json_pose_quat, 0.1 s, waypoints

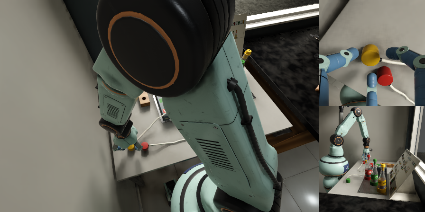R 262 257 44, 0 0 -100, 26 -97 0, 50, tips 0 -32 147, 29 17 146, -29 16 146. Base. Head -17 59. Camera 34 191 698, 49 -15 -86, -29 -96 0
{"arm": {"position": [0.262, 0.257, 0.044], "rotation": [0.001, 0.992, 0.129, -0.001], "gripper": 0.050, "thumb": [0.000, -0.032, 0.147], "index": [0.029, 0.017, 0.146], "middle": [-0.029, 0.016, 0.146]}, "base": [0.000, 0.000, 0.000], "head": [-0.289, 1.029]}

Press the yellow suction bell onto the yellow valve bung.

{"arm": {"position": [0.258, 0.258, 0.028], "rotation": [-0.002, 0.991, 0.135, 0.003], "gripper": 0.043, "thumb": [0.000, -0.027, 0.147], "index": [0.026, 0.015, 0.146], "middle": [-0.026, 0.015, 0.146]}, "base": [-0.001, 0.000, 0.000]}
